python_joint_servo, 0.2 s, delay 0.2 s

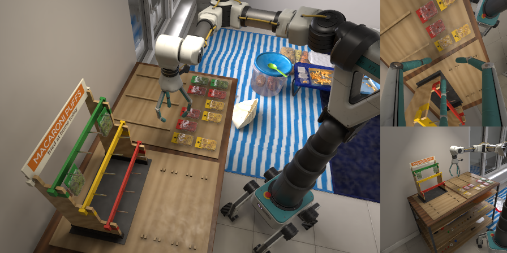R joints 65 69 -61 113 85 -97 -34, 506 -396 246, -1 3 -100, 26 96 2, 74, tips 0 -44 200, 38 22 200, -38 22 200. Torso joints 443. Base. Camera 844 189 1020, -37 -50 -79, -83 55 4
arm.servo_j([1.135, 1.212, -1.070, 1.968, 1.483, -1.698, -0.591])
arm.gripper.move(0.074)
arm.move_thumb(0.000, -0.044, 0.200)
arm.move_index(0.038, 0.022, 0.200)
arm.move_middle(-0.038, 0.022, 0.200)
torso.move(0.443)
base.move(0.000, 0.000, 0.000)

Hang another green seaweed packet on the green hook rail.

arm.servo_j([1.015, 1.456, -1.056, 1.922, 1.713, -1.620, -0.850])
arm.gripper.move(0.075)
arm.move_index(0.037, 0.021, 0.200)
